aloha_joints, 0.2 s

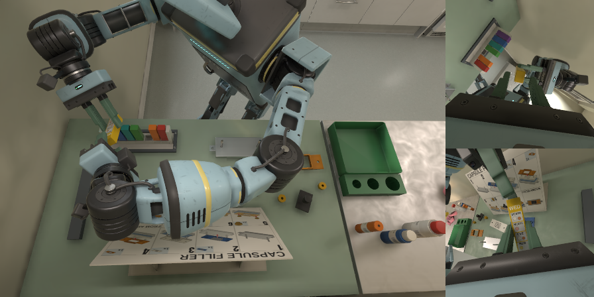R joints 110 22 -51 94 -87 77 15, 536 21 286, 15 75 -64, 85 -43 -31, 25. L joints 134 27 -92 58 -23 87 29, 571 80 314, -30 -80 -52, 3 -55 83, 40. Torso joints 394. Base. Camera 576 396 799, -33 -24 -91, -68 73 6
[2.339, 0.480, -1.602, 1.021, -0.409, 1.515, 0.512, 0.36, 1.919, 0.383, -0.889, 1.640, -1.519, 1.347, 0.255, 0.23, 0.394, 0.000, 0.000, 0.000]

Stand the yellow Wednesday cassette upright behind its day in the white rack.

[2.329, 0.485, -1.602, 1.080, -0.415, 1.462, 0.526, 0.36, 1.919, 0.382, -0.890, 1.640, -1.520, 1.347, 0.256, 0.18, 0.394, 0.000, 0.000, 0.000]
